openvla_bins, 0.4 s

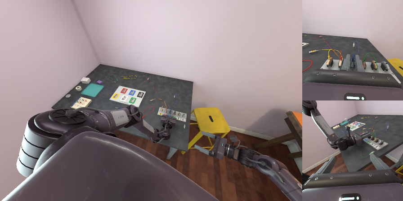R 296 235 604, -75 -17 64, 64 -44 63, 110. L 160 88 833, 29 -66 69, 96 23 -18, 16. Base. Camera 1537, 0 -62 -78

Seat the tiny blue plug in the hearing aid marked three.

128 128 128 128 128 128 255 125 134 120 128 128 128 36 128 128 128
